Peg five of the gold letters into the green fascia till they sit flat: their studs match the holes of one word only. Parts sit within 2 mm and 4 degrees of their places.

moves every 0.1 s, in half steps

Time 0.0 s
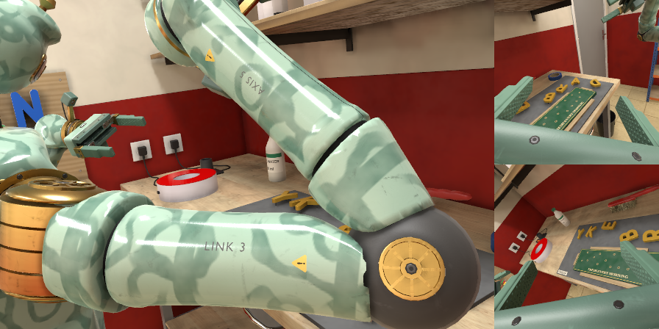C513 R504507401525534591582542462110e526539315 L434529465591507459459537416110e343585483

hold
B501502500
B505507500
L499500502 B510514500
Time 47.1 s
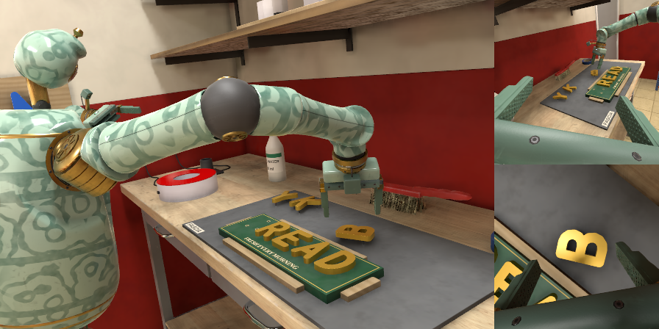C513 R550587464504594534599500489099e493515402 L408529559591507458459537417110e316584577

R507514497501490498500
hold
hold
hold
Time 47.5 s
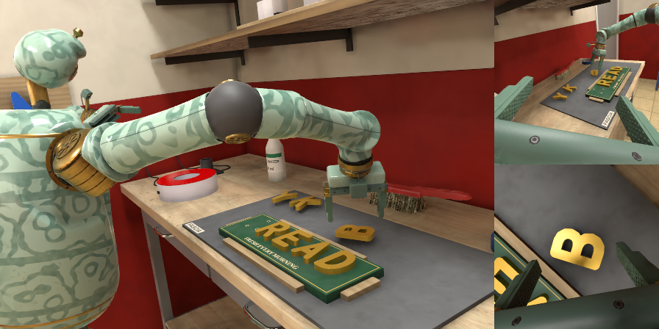C513 R551589464503594534600500493099e494517403 L408529559591507458459537417110e316584577

R498508503
R499518509
R500528512498498499500
R500534512
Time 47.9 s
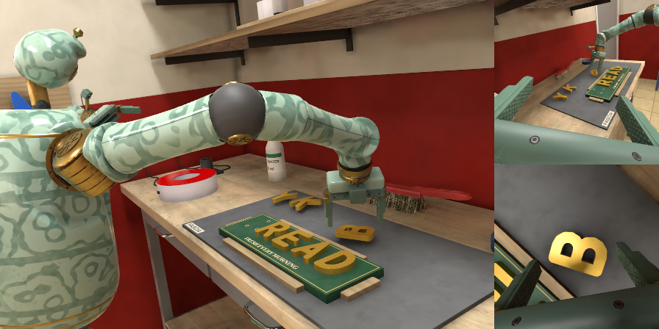C513 R551594466503594534600499494099e495517405 L408529559591507458459537417110e316584577

R500532507500498500500
R499526502
R498518499
R498510499500500500460
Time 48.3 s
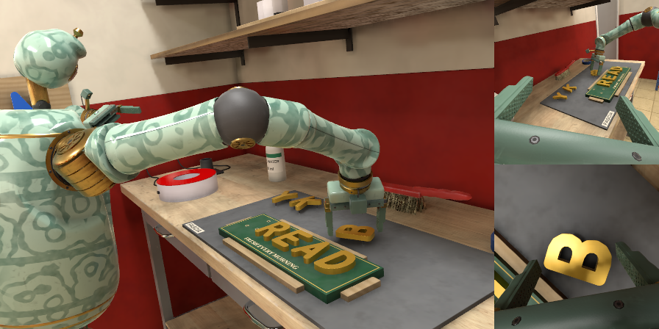C513 R551599466502594534600499495099e496520406 L408529559591507458459537417110e316584577

R500502500500500500460
R500498500500500500460
R500498500500500500490
R500498500500500500490
R498498499500500500490
hold
hold
R500498500
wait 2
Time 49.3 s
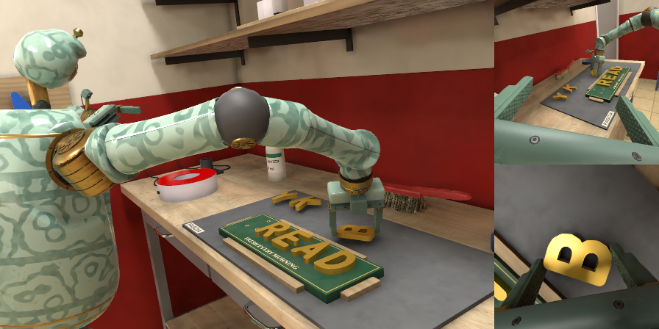C513 R551599467502594534600500495084e496520407 L408529559591507458459537417110e316584577

hold
R498486499
R497472501500502500500
R486452508500512500500
R469442516500524500500e481474470
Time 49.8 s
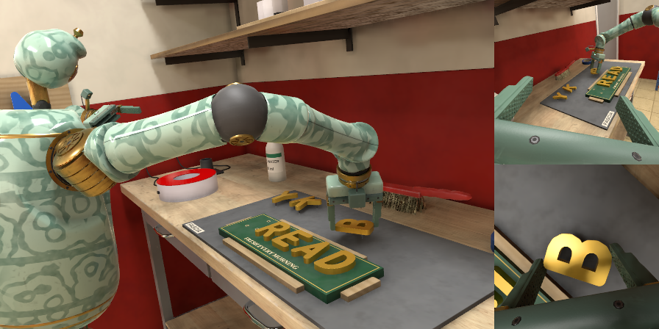C513 R550594467503594534600500491084e495517405 L408529559591507458459537417110e316584577

R450448528500542500500
R438464535500558500500
R435480537500568500500
R436488535502572501500
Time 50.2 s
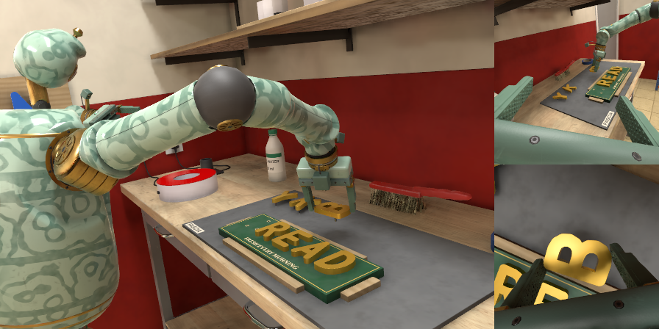C513 R539586474516594530589499455084e491510401 L408529559591507458459537417110e316584577

R438492532502572501500e492458524
R440496529500574500500e497458538
R443498528500576500500
R443498528502576501500
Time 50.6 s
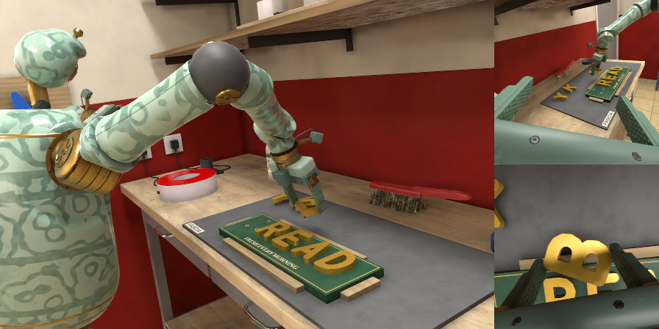C513 R526585480529594518555499416084e490500408 L408529559591507458459537417110e316584577

R438498528502576501500
R437498529501576498500
R434502530501574498500e509494576
R433504532500572500500e520522567
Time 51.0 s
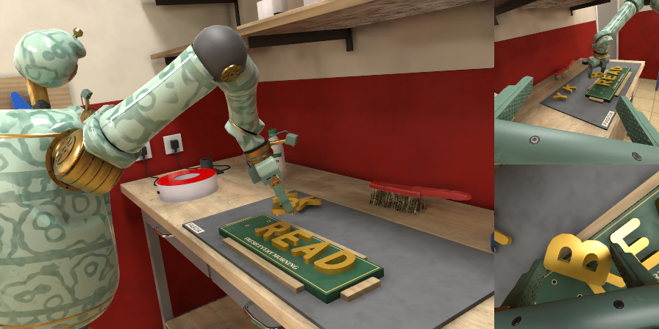C513 R513585487535594501504499400084e491495424 L408529559591507458459537417110e316584577

R432508531502570501500e523536561
R431514532502564501500e522544568
R440522529500550500500e516538562
R454528521500536500500
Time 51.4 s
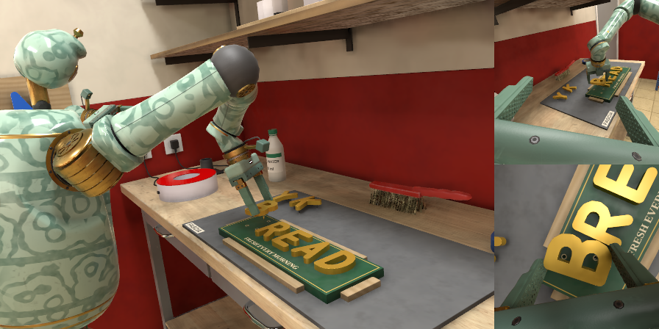C513 R499588493532594486460499408084e495503438 L408529559591507458459537417110e316584577

R475528510503520499500
R491522504
hold
R501502498
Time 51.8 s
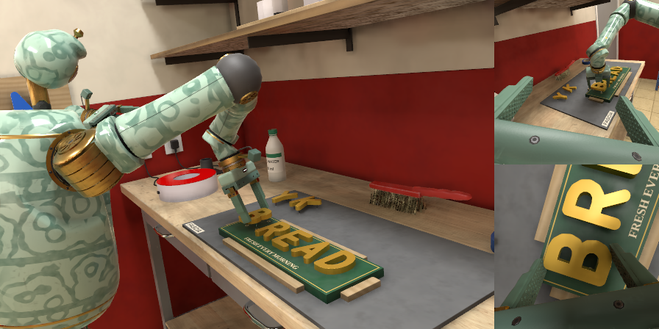C513 R496593495530594484452500412084e496506442 L408529559591507458459537417110e316584577

hold
hold
R498498499498502499500
R498500499
R500504500
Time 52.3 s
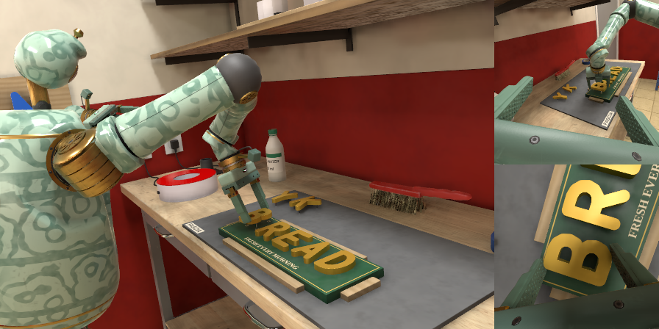C513 R496593495530594483451500413084e496505443 L408529559591507458459537417110e316585577

R500506500
R500506500
R500506500
R498506499
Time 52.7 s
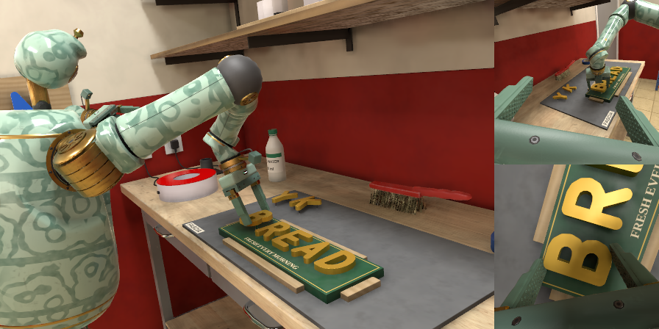C513 R496595495530594483451500413084e496506443 L408529559591507458459537417110e316585577

R498508499
R498510499
R500510500
R500510500
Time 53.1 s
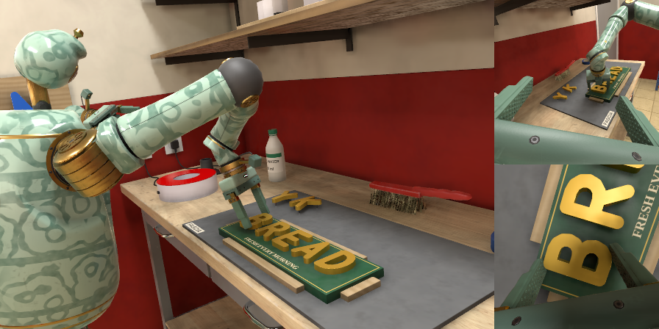C513 R496597495530594483451500413084e496507444 L408529559591507458459537417110e316585577

R500506500
hold
R498498499
hold
hold
R500498500
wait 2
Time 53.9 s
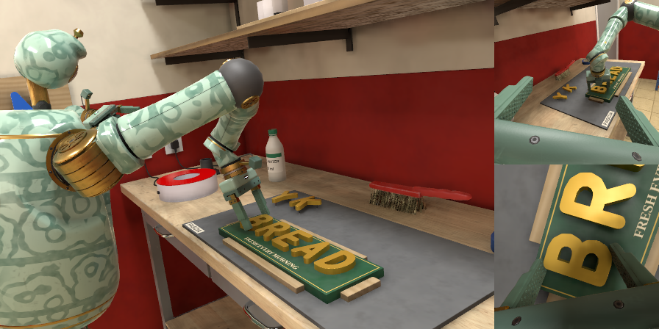C513 R496598495530594483451500413084e496508444 L408529559591507458459537417110e316585577

R500500500500500500510
R500500500500500500508
hold
hold
R499494497
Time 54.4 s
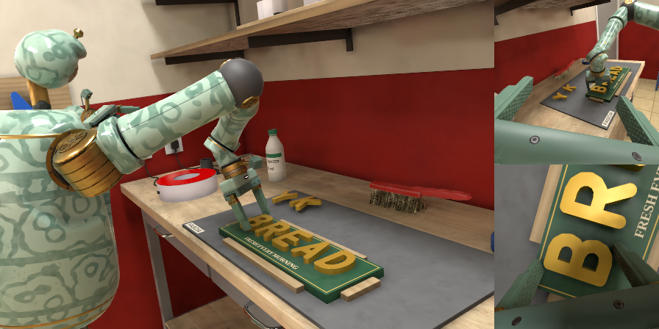C513 R496598495530594483451500413092e496508445 L408529559591507458459537417110e316585577

R499484497
R499470497500496500500
R499450497500488500500
R499434494500476500500
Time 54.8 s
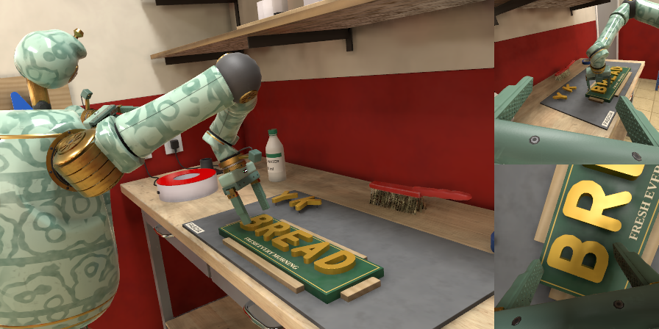C513 R496592494531594484455500411092e495504442 L408529559591507458459537417110e316585577

R500430488499462497500e489468449
R501434479498452496500e495482433
R502438473498446496500e491484424
R500440469499444497500
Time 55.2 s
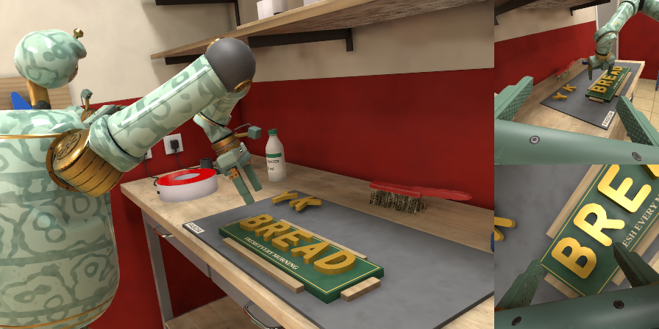C513 R496578491537593495485500401092e493499429 L408529559591507458459537417110e316585577

R499444464500444496500
R498450461500450496500
R498458461499462497500
R498468468498472499500
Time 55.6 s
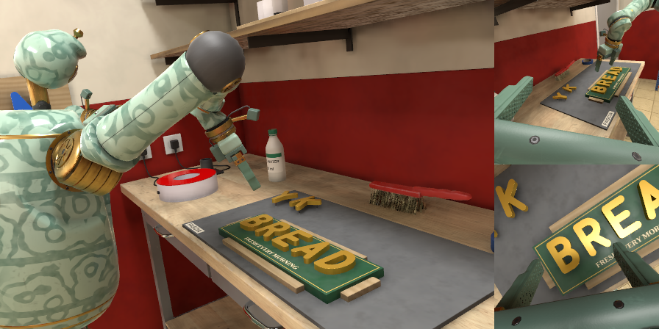C513 R496567483539592509521501402092e489498409 L408529559591507458459537417110e316585577

R499478478500482500500
R498488487500490500500
R500494493
R499498497
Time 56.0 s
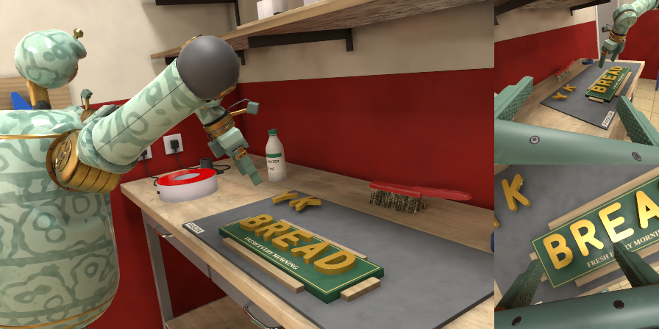C513 R496564480538592513530501405092e487500402 L408529559591507458459537417110e316585577

hold
hold
hold
hold
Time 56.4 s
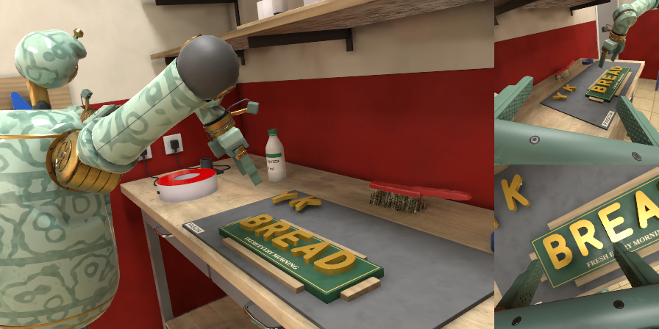C513 R496564480538592512530500405092e487499402 L408529559591507458459537417110e316585577

hold
hold
hold
hold
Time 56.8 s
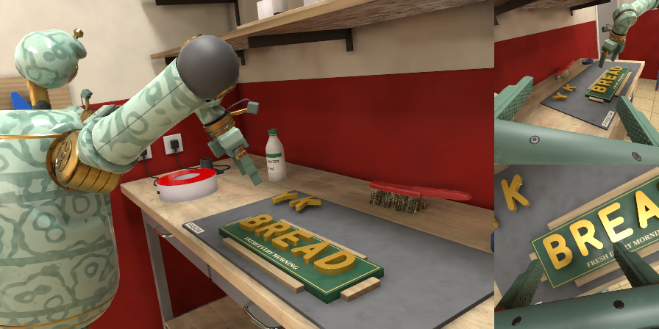C513 R496564480538592512530500405092e487499402 L408529559591507458459537417110e316585577

done
